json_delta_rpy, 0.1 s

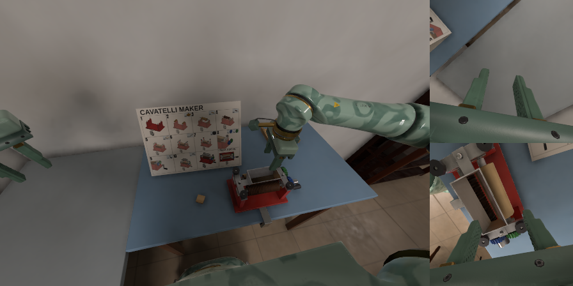R 388 -254 195, 1 1 -100, 98 -19 0, 61. L 387 350 317, 0 -1 -100, -62 79 -1, 36. Base. Camera 144 -15 591, 66 -13 -74, -19 -98 0

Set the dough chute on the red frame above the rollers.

{"right": {"position": {"x": 0.1, "y": -1.0, "z": 0.0}}}
